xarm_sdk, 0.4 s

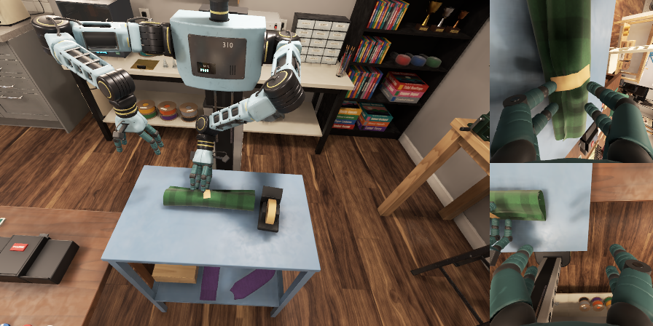R 383 -234 172, 0 0 -100, 0 -100 0, 109, tips 19 -63 131, 19 63 131, -19 63 131, -19 -62 131. L 443 -33 50, 71 -6 -70, 69 -6 72, 42, tips 18 29 131, 19 -29 131, -19 -28 131, -19 29 131. Base. Camera 921 107 696, -69 2 -73, -4 100 6
right.set_servo_cartesian([382.8, -234.0, 171.7, -179.8, 0.3, 0.1])
right.set_gripper_position(833)
right.move_thumb(18.8, -62.7, 131.0)
right.move_index(18.6, 62.9, 131.0)
right.move_middle(-18.6, 62.7, 131.0)
right.move_ring(-18.6, -62.4, 131.4)
left.set_servo_cartesian([442.6, -33.0, 49.6, 134.2, -0.1, 85.2])
left.set_gripper_position(317)
left.move_thumb(18.5, 29.2, 131.0)
left.move_index(18.6, -28.6, 131.2)
left.move_middle(-18.6, -28.2, 131.5)
left.move_ring(-18.6, 28.9, 131.3)
base.move(0.0, 0.0, 0.0)

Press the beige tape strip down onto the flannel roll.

right.set_servo_cartesian([382.8, -234.2, 171.8, -179.8, 0.2, 0.1])
right.set_gripper_position(837)
right.move_thumb(18.8, -62.3, 131.2)
right.move_index(18.6, 63.5, 131.2)
right.move_middle(-18.6, 62.9, 131.2)
right.move_ring(-18.6, -62.7, 131.3)
left.set_servo_cartesian([407.6, 25.9, 109.1, 148.3, -1.2, 81.9])
left.set_gripper_position(464)
left.move_thumb(18.5, 38.5, 131.0)
left.move_index(18.6, -38.5, 131.3)
left.move_middle(-18.6, -38.5, 131.5)
left.move_ring(-18.6, 38.2, 131.3)
base.move(-0.2, 0.1, 0.0)
